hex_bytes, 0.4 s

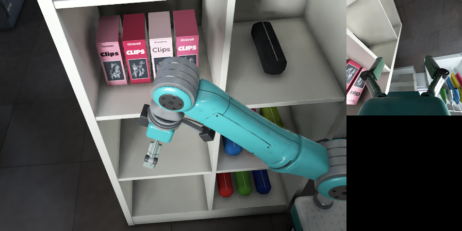R -70 628 424, -24 96 12, -23 7 -97, 96. Camera 700, -4 78 63, 100 5 0

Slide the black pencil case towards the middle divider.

B4A5B17858AD658AEB000
